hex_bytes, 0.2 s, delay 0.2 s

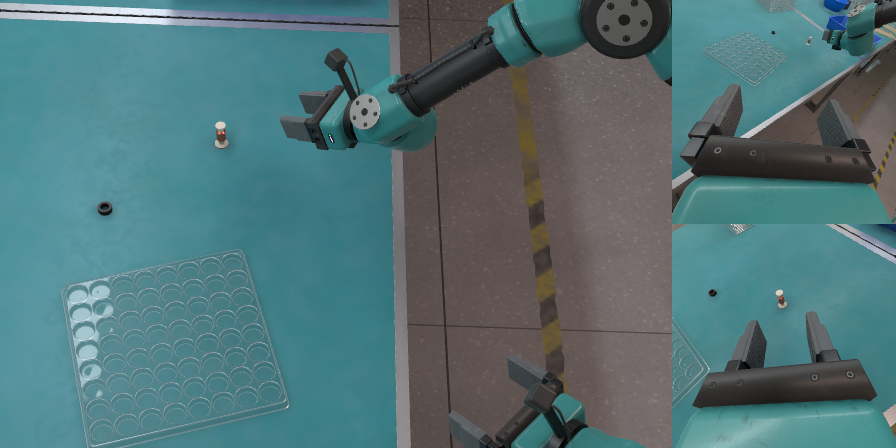R -12 1251 1257, -82 38 44, 47 -1 88, 51. L 219 1126 673, -68 22 70, 71 -6 70, 94. Camera 1379, 3 77 64, 100 -4 0

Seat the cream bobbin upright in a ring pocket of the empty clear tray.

7937B69777EE7B8828758800800800800800800000
